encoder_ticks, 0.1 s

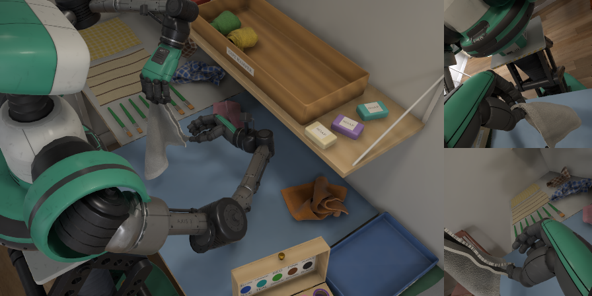R joints 50 12 -60 56 124 -76 -16, 397 100 192, -85 44 -30, 46 89 -1, 28, tips 15 25 124, 21 68 125, 4 68 125, -13 69 122, -28 71 109. L joints 90 46 -75 110 131 -102 -84, 306 109 374, 1 0 -100, 93 38 1, 0, tips 17 -43 123, 21 -57 125, 4 -55 124, -12 -52 122, -27 -54 109. Torso joints 349. Base. Camera -26 -653 1092, 38 55 -75, 83 -56 1
2617,2180,1365,2683,3457,1185,1861,28,15,25,124,21,68,125,4,68,125,-13,69,122,-28,71,109,3076,2568,1193,3303,3541,883,1087,0,17,-43,123,21,-57,125,4,-55,124,-12,-52,122,-27,-54,109,349,0,0,2048

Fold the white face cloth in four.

2619,2169,1365,2673,3454,1188,1861,28,15,25,124,21,69,125,4,68,125,-13,68,122,-28,71,109,3076,2567,1193,3303,3541,883,1087,0,16,-51,120,20,-51,122,4,-54,124,-12,-52,122,-27,-54,109,349,0,0,2048
